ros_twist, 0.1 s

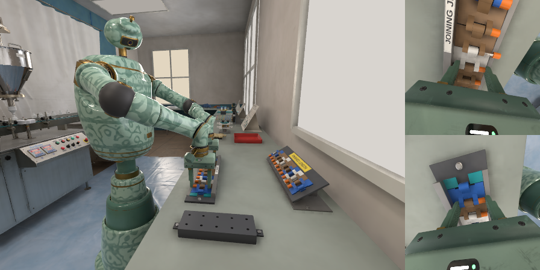R 451 -255 27, 1 0 -100, -100 1 -1, 56. L 453 -28 27, 0 0 -100, -100 0 0, 56. Base. Camera 555 -914 365, -14 97 -21, 99 14 -2

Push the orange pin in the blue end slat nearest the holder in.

right_twist: {linear: {x: 0.000, y: 0.000, z: 0.000}, angular: {x: 0.00, y: 0.00, z: 0.00}}
right_gripper: {position: 0.047}
left_twist: {linear: {x: -0.001, y: 0.005, z: 0.000}, angular: {x: 0.00, y: 0.00, z: 0.00}}
left_gripper: {position: 0.047}
cmd_vel: {linear: {x: 0.000, y: 0.000}, angular: {z: 0.00}}
